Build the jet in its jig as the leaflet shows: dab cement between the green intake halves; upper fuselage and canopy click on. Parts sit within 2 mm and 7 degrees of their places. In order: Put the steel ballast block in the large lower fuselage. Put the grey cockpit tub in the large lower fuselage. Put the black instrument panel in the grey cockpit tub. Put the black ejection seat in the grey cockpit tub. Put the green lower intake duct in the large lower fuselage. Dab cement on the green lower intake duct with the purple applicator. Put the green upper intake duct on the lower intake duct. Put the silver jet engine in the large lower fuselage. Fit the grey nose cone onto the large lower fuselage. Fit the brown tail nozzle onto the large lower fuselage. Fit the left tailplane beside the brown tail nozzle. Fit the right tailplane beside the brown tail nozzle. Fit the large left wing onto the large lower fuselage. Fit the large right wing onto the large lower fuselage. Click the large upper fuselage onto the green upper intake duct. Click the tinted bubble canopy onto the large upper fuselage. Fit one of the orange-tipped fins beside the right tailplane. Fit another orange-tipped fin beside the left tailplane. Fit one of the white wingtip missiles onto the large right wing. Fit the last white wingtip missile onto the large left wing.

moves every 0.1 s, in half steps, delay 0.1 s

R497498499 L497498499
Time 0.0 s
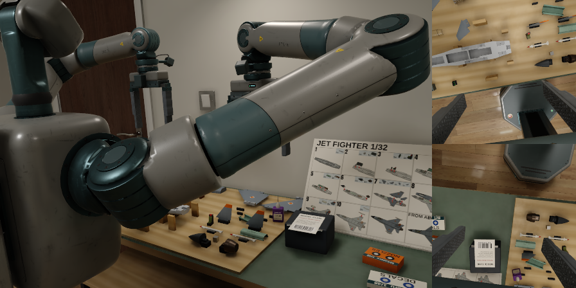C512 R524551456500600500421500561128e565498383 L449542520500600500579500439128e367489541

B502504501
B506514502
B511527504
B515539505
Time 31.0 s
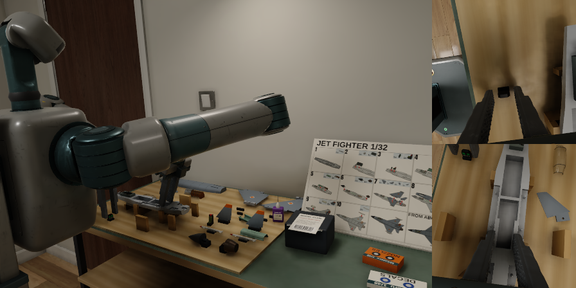C512 R448613542469593522557500582030e532530475 L396623546499600500558500582034e332526593

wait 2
L500498497
hold
L502498499500500500497
hold
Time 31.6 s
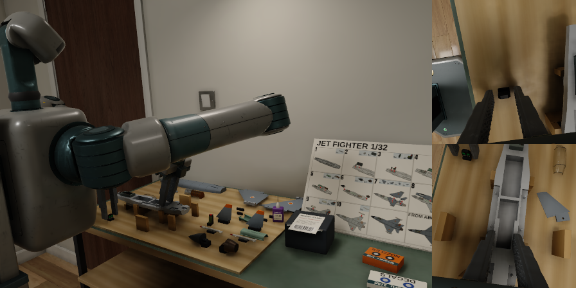C512 R448613542469593522557500582030e532530475 L396624546500600500558500582034e333527593

L500498500500500500497
hold
L499498498500500500497
hold
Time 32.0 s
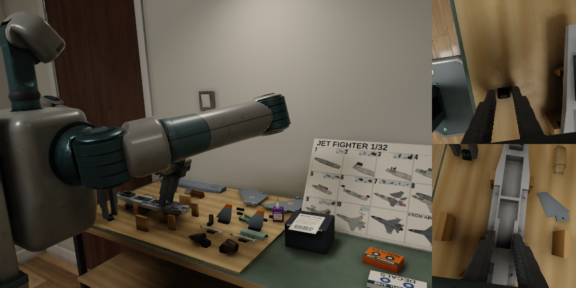C512 R448613542469593522557500582030e532530475 L396624546500600500558500582028e333527593

L500500497500500500497
hold
L500500497500500500497
hold
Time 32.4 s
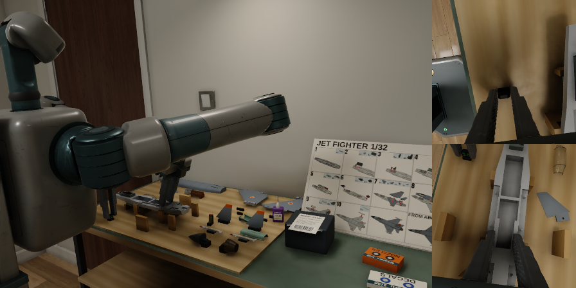C512 R448613542469593522557500582030e532530475 L396624546500600500558500582022e333527593

L499498498500500500497
hold
L499492498
L499482498e500480497
L502466506e492470496
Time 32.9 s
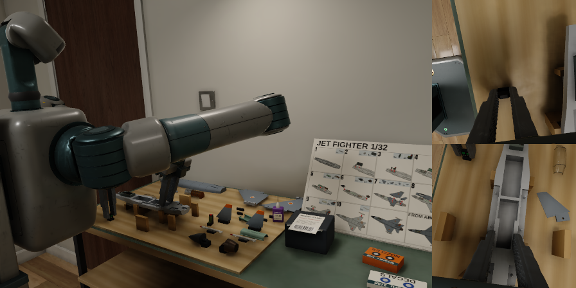C512 R448613542469593522557500582030e532530475 L396623546500600500558500582019e332527593

L507452520
L513440542
L520432571
L525430592500498500500
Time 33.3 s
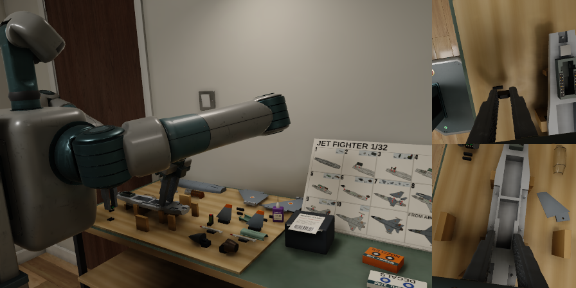C512 R448613542469593522557500582030e532530475 L397616551500600500558500582019e330521592

L526434604e466466487
L525450599e483474490
L522474587
L516494565
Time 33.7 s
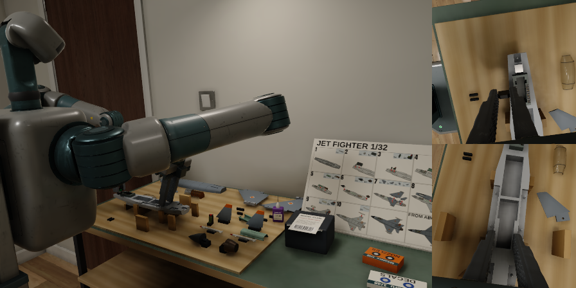C512 R448613542469593522557500582030e532530475 L402606567500600499557501582019e323515589

L510500535503500500500
L505500514
hold
hold
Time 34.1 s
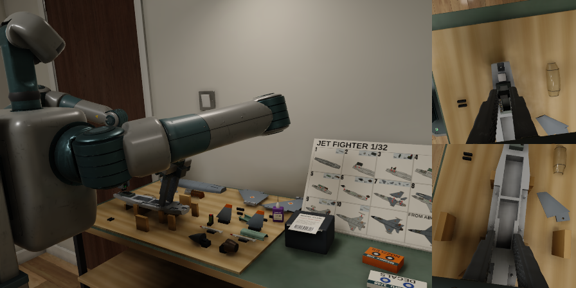C512 R448613542469593522557500582030e532530475 L403606574499600500557500582019e323515589

hold
L500504497
L500508497
L500510497
L500508497
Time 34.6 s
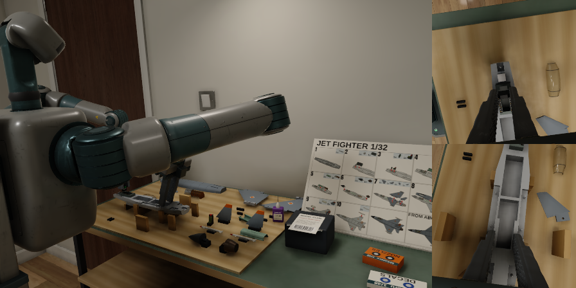C512 R448613542469593522557500582030e532530475 L403606574499600501557500582019e324516590

L500506497
L500506497
L500506497
L499506498
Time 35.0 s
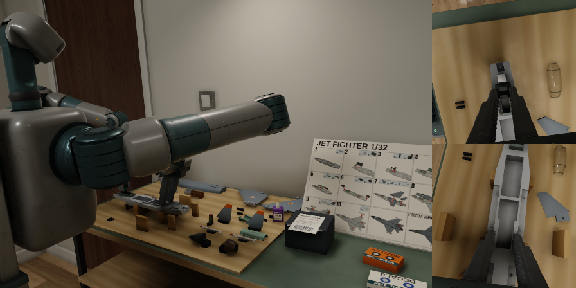C512 R448613542469593522557500582030e532530475 L404608574499600501557500582019e324516590

hold
hold
hold
L500502497
L500506497501500502500
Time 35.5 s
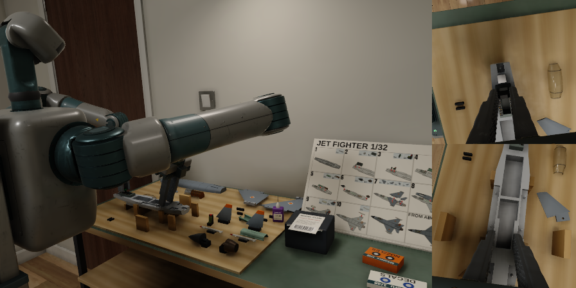C512 R448613542469593522557500582030e532530475 L403609574499600501557500582019e324517590

L500510497
L499510498
L500508500
hold
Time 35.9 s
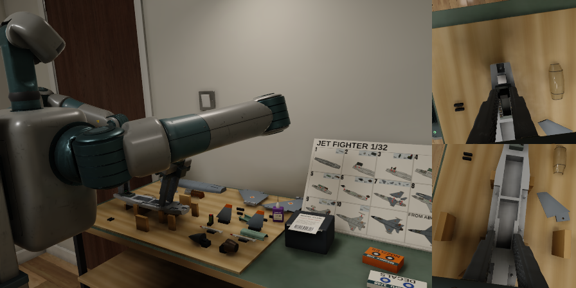C512 R448613542469593522557500582030e532530475 L403610574499600501557500582019e325518590

hold
L500500497
hold
hold
L500500497500500500511
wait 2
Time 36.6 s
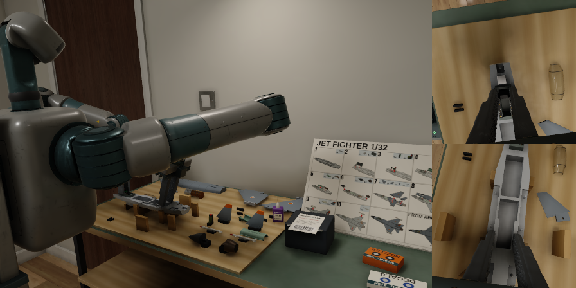C512 R448613542469593522557500582030e532530475 L404611574499600501557500582027e325518590

hold
R502494496 L499492498
R505472494 L499480498
R517458486499500498500 L504464495502498499500
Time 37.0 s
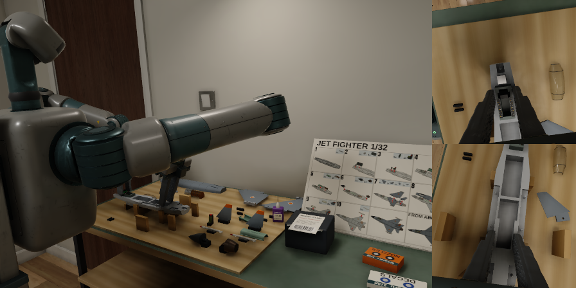C512 R448613542469593522557500582030e532530475 L404611574499600501557500582030e325518590

R535456473498500497500 L510448490502494499500
R560472456495500493500 L530450479502484499500
R586490438493500490500 L553466468500472500500e564470501
R604504425492500489500e540488414 L580486454500458500500e598474504
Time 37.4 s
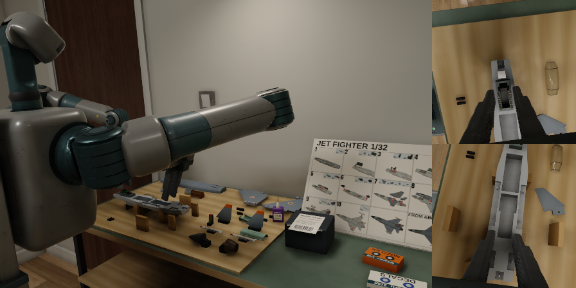C512 R453606539471593521557500582030e535526470 L405604573499600501554499584030e326515590

R615512417491500487500e540492404 L601502442500448500500e627480504
R617512416491500487500e538494400 L611510432500440500500e641488499
R616512414491500487500e534498398 L616514429499438498500e648496492
R616512414490500485500 L618516427500436497500e648500485
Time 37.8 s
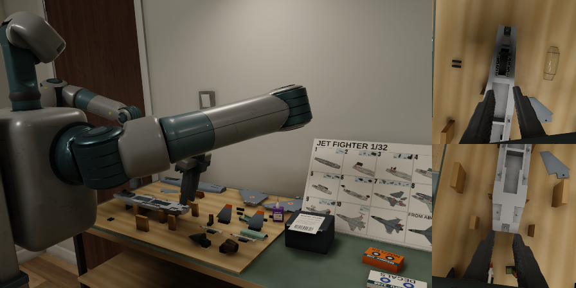C512 R471608526477596516557500582030e542524453 L420603564498600501529499596030e345510590

R614512415490500485500 L619516429500436497500e645502477
R616512414490500485500 L617516430500436497500e642504469
R617512416490500485500 L619516429500436497500
R617512416490500485500 L616516429500436497500
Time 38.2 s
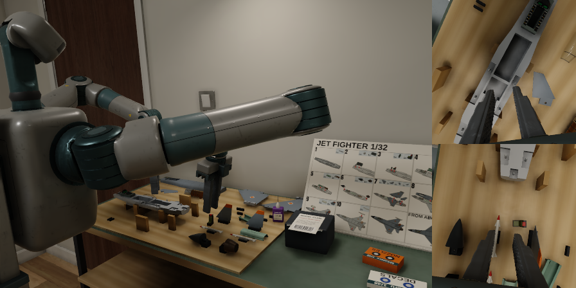C512 R491610512485598511557500582030e547524435 L441606553498600501491499600030e370510587

R615512417491500487500 L616516429500436497500
R614512415491500487500 L617516430500436497500
R612510417490500485500e500510412 L617516430500436497500e621514435
R604508422490500485500e496506425 L616518431500438497500
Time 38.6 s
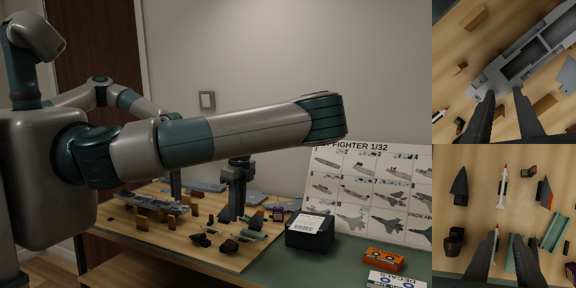C512 R512612498492600506557499582030e548527417 L461609541499600501455499589030e392512578

R591506434491500487500e495504440 L614522433500438497500
R564504453 L603528438500442497500
R537502472 L588530448500450497500
L561524462500466497500
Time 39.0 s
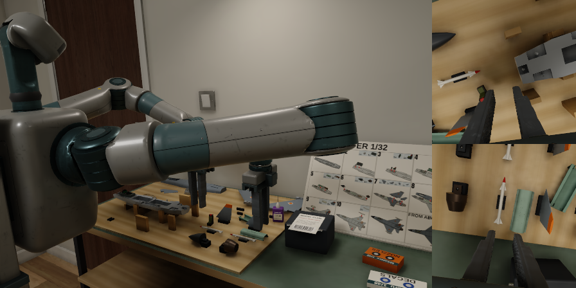C512 R528614486499600501557500582030e548528404 L481613529499600500426499568030e411515566

L534514479500482497500
L511504492500492497500
hold
hold
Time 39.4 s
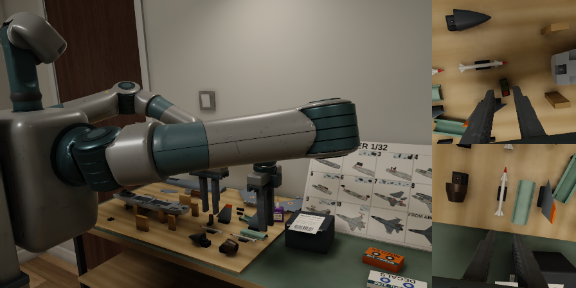C512 R530614485500600501557500582030e547528403 L489616524499600500417499555030e419518560

hold
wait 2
L496498501
hold
L496498501
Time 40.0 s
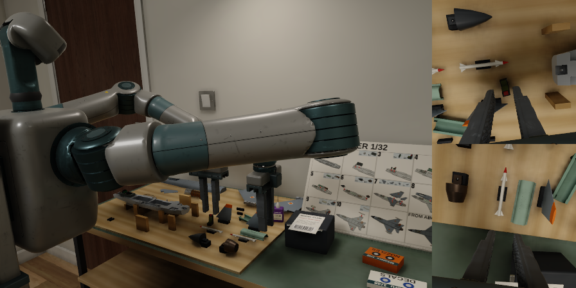C512 R530614485500600501557500582030e547528403 L489616524500600500417500555030e418518560

hold
hold
L495510503500490500497
L495522506499480498500
L495530506499482498500
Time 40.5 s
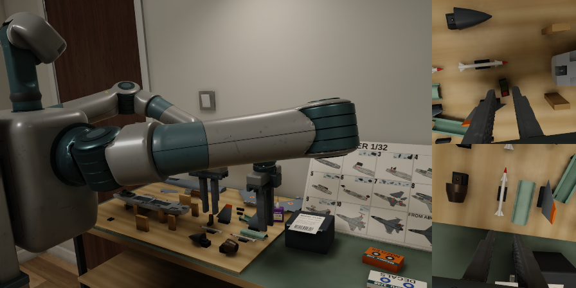C512 R530614485500600501557500582030e547528403 L489617525500600500415499553027e418518561

L497528502
L497520500500496500500
R497498500
hold
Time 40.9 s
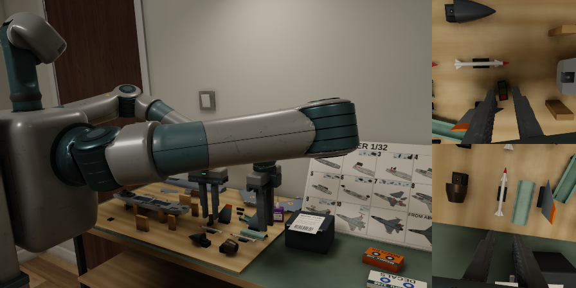C512 R530614485500600501557500582030e547528403 L489622525500600500412500547027e418521561

L497498500
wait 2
L497498500500500500497
hold
L497498500500500500497
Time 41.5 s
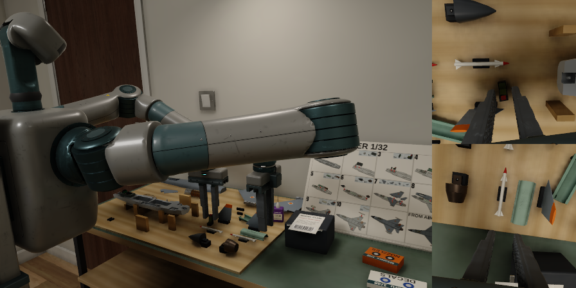C512 R530614485500600501557500582030e547528403 L489622525500600500412500547024e419521561

hold
L497498500500500500497
hold
L497498500500500500497
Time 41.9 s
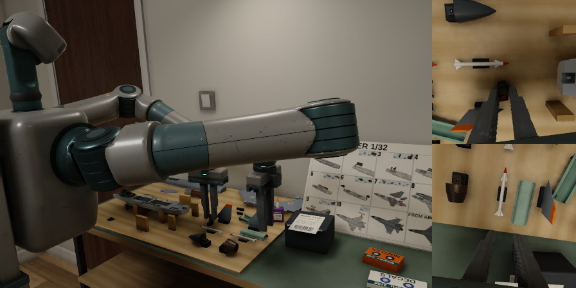C512 R530614485500600501557500582030e547528403 L488622525500600500412500547018e419521561

hold
L497498500500500500497
hold
L497498500500500500497
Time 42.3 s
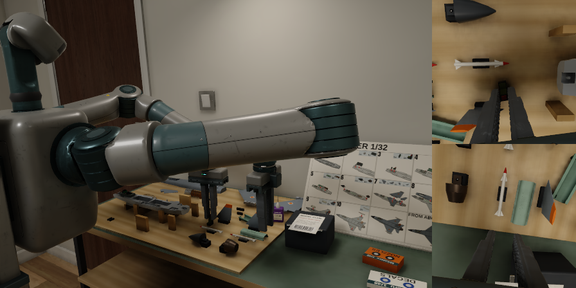C512 R530614485500600501557500582030e547528403 L488622525500600500412500547013e419521561

hold
L497492500
L497480500
R484496509 L487464506500508497500
R463494524502500503500 L468450517500518497500
R433494544505500507500 L445440529500532500500
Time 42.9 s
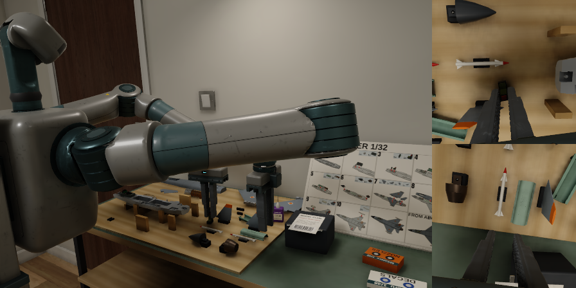C512 R530614485500600501557500582030e547528403 L488620526500600500412500548013e418520561

R408492564507500510500 L425432540500544500500
R390492577508500511500e504488590 L411434547500554500500
R384490581508500511500e501486599 L402448552500560500500
R379490582509500513500e496488606 L394466557501564502500
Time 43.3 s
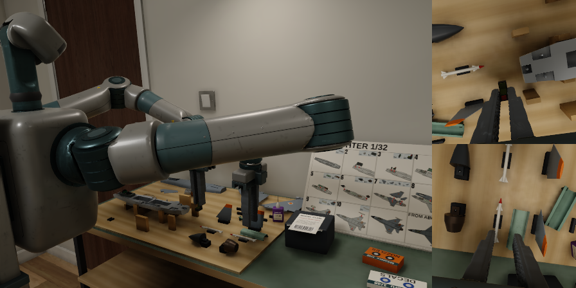C512 R517614494495600504557500582030e548527414 L478609532501600500425500566013e406512569

R379490582509500513500e493492602 L386482560500568503500
R381490581510500515500e487498604 L383490563500572503500
R382488583510500515500e483500605 L381494564498574501500
R381488581510500515500 L379494565500574500500
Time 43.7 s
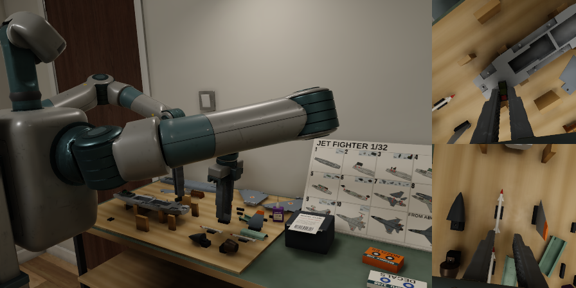C512 R497612509488599509557500582030e547525432 L459605542500600500456500590013e388510580

R379490582509500513500 L378494566500574500500e372510543
R379490582509500513500 L379494565501574502500e367506537
R380490584509500513500 L379496565501574502500e367510530
R382490582510500515500 L379496565501574502500e364514522
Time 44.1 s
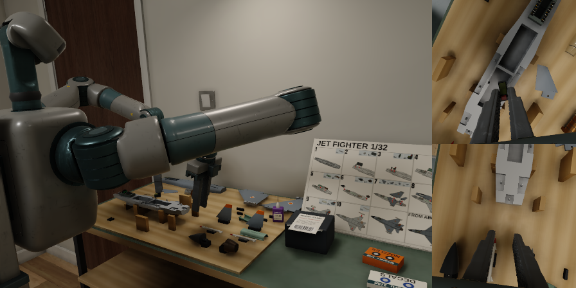C512 R477611523480597514557500582030e543525450 L439604553501600500499500600013e366511588

R382492582510500515500 L379496565501574502500e359518515
R389494575509500513500 L388496559501568502500e371518507
R404496565508500511500 L405496549501558502500e389518502
R430502546 L432496535501542502500e423512498
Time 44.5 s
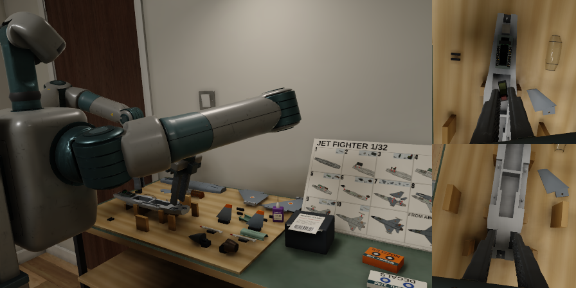C512 R457610537473595518557501582030e536526468 L419604564501600500540500592013e342513591

R463510524 L462496519500524503500
R486514508504500502500
R499514498
R502512496
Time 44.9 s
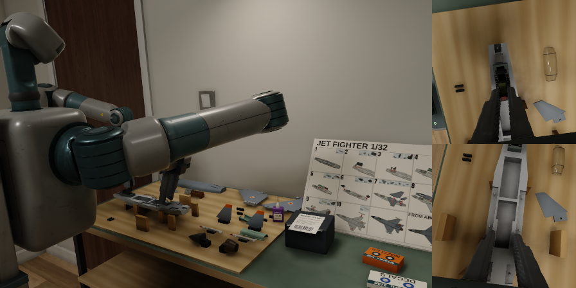C512 R448611543470593520557501582030e532529476 L410604569500600500557500582013e331514590

R500510497
hold
hold
hold
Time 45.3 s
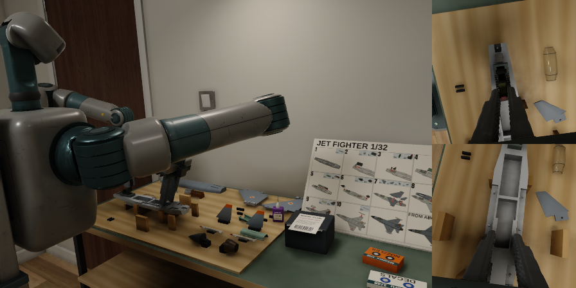C512 R448613543470593521557500582030e532530475 L411604569500600500557500582013e331514590

hold
hold
L502500496
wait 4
L499502498
L499506498500502497500
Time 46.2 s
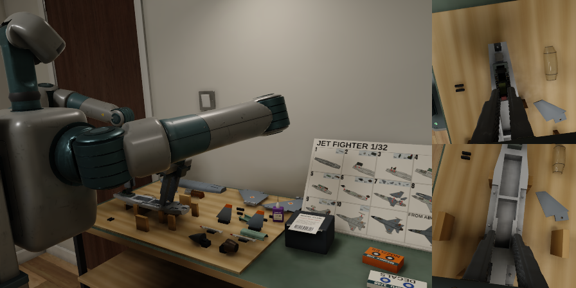C512 R448613543470593521557500582030e532530475 L411604569500600500557500582013e332514590

L499508498
L499508498
L499508498
L499506498
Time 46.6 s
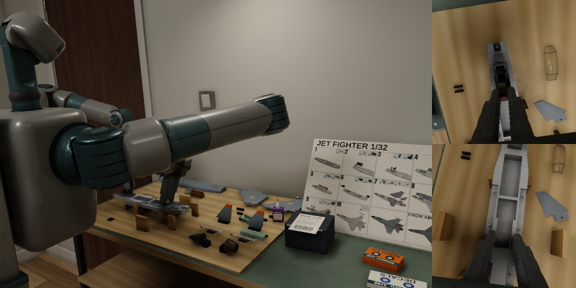C512 R448613543470593521557500582030e532530475 L411605569501600500557499582013e331515591

L499506498
L500504497
L500504497
hold
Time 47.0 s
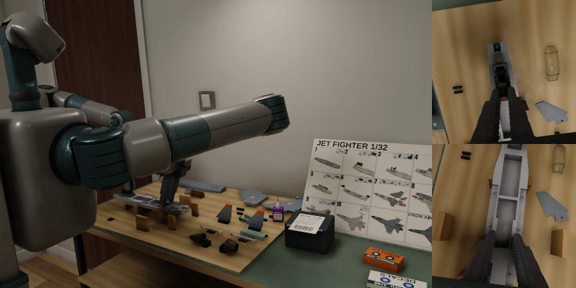C512 R448613543470593521557500582030e532530475 L411606569501600500557500582013e331516591

hold
hold
L500502497
L500506497
L500510497
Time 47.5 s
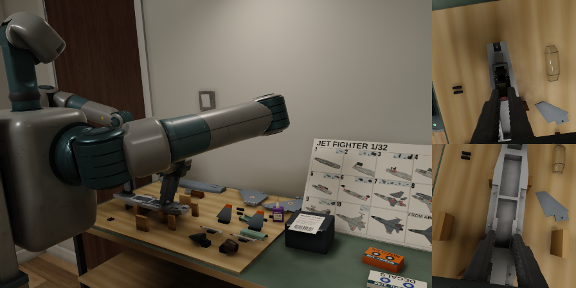C512 R448613543470593521557500582030e532530475 L411607569501600500557499582013e332517591

L500512497
L500510497
L499510498
hold
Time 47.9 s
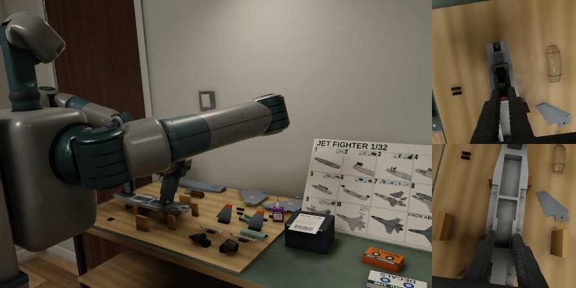C512 R448613543470593521557500582030e532530475 L411609569501600500557500582013e332518591

L500506500
hold
hold
hold
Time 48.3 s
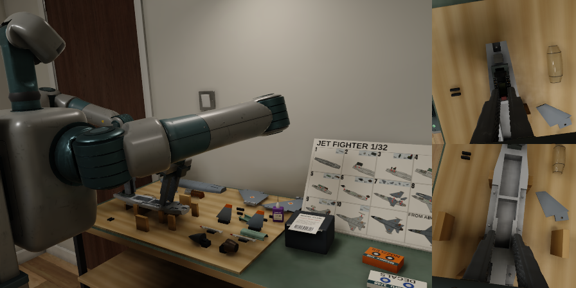C512 R448613543470593521557500582030e532530475 L411610569501600500557500582013e332519591

L500498497
hold
hold
hold
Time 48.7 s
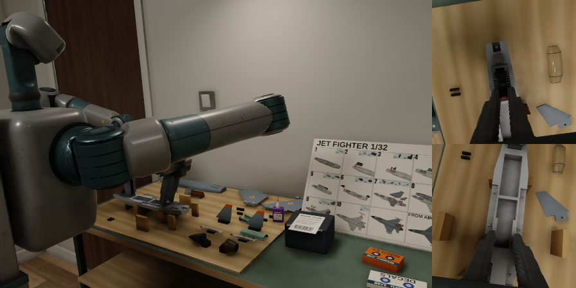C512 R448613543470593521557500582030e532530475 L411610569501600500557500582013e332519591

R499504498500500500518 L500498497501500502511
hold
hold
hold
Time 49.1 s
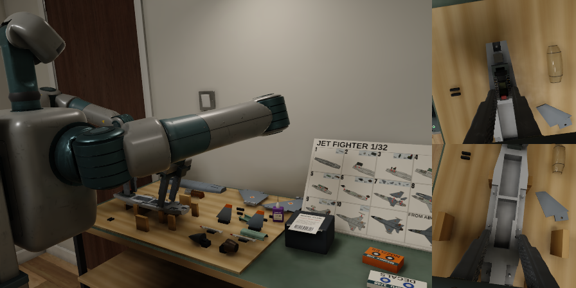C512 R448613543470593521557500582047e532530475 L411610569500600500557500582024e333518591

R500500497 L499498498
R502480496 L499488498
R511460495 L499476498
R534454489 L496456501
